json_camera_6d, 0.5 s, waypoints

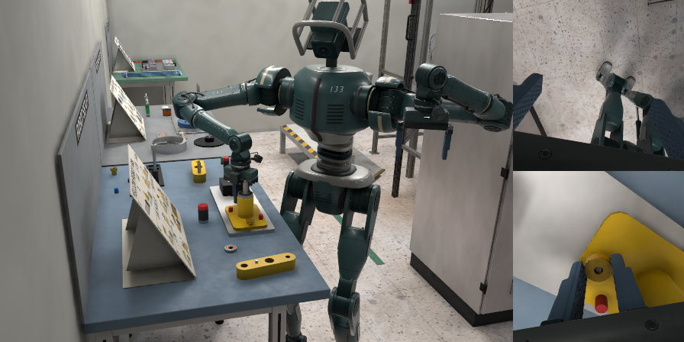R -53 102 1752, 0 94 35, 86 18 -48, 27. L 447 -48 1383, -1 94 35, -98 -7 17, 110. Base. Camera 1608, 0 -94 -35
{"right": {"position": [-0.053, 0.102, 1.752], "rotation": [0.517, -0.301, 0.801, 0.856, 0.182, -0.484], "gripper": 0.027}, "left": {"position": [0.447, -0.048, 1.383], "rotation": [-0.189, 0.346, -0.919, -0.982, -0.073, 0.175], "gripper": 0.110}, "base": [0.000, 0.000, 0.000]}

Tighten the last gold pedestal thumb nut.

{"right": {"position": [-0.053, 0.102, 1.752], "rotation": [0.997, 0.030, -0.077, -0.083, 0.348, -0.934], "gripper": 0.000}, "left": {"position": [0.446, -0.048, 1.383], "rotation": [-0.194, 0.346, -0.918, -0.981, -0.069, 0.181], "gripper": 0.110}, "base": [0.000, 0.000, 0.000]}
